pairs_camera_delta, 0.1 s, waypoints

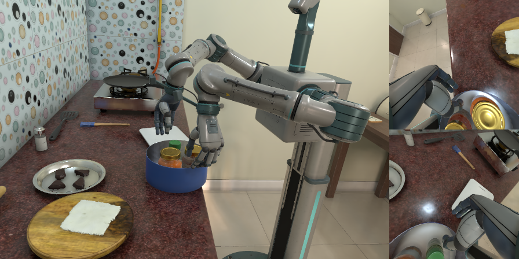R -107 4 997, 2 100 -6, -47 6 88, 55, tips 15 13 122, 21 82 123, 4 82 123, -12 82 119, -28 84 106. L -5 82 829, -40 69 60, -41 -72 55, 26, tips 15 -27 122, 21 -68 123, 4 -68 123, -13 -68 119, -28 -71 108. Camera 501, 7 -92 -37

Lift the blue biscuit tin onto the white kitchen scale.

R: position x=+1 y=+32 z=+5 rotation rx=+0.0 ry=-0.1 rz=-0.1 grip=-25 thumb thumb_x=+0 thumb_y=+12 thumb_z=+0 index index_x=+0 index_y=-14 index_z=+0 middle middle_x=+0 middle_y=-14 middle_z=-1 ring ring_x=+0 ring_y=-14 ring_z=+0 little little_x=+0 little_y=-13 little_z=+1 | L: position x=-4 y=+26 z=+14 rotation rx=+0.2 ry=-0.1 rz=+0.0 grip=-1 thumb thumb_x=+0 thumb_y=+0 thumb_z=+0 index index_x=+0 index_y=+0 index_z=+0 middle middle_x=+0 middle_y=+0 middle_z=+0 ring ring_x=+0 ring_y=+0 ring_z=+0 little little_x=+0 little_y=+0 little_z=+0
